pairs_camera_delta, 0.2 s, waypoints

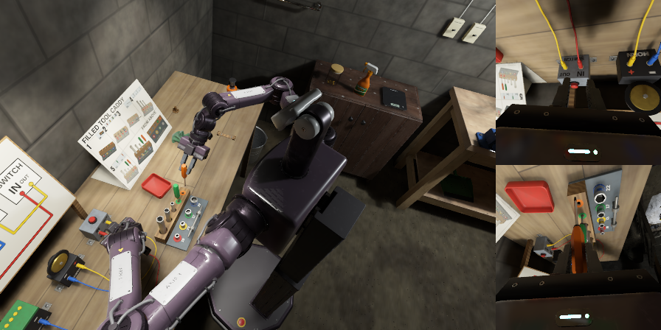R -247 17 1077, -42 86 30, 87 47 -13, 23. L -476 240 957, -65 15 75, -51 64 -57, 27. Base. Camera 1100, 13 -60 -79

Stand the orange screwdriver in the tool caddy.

R: position x=-9 y=+11 z=-9 rotation rx=-4.5 ry=+2.8 rz=+1.3 grip=-23 | L: position x=+0 y=+0 z=+0 | base forward=+0 left=+0 turn_left=+0.0
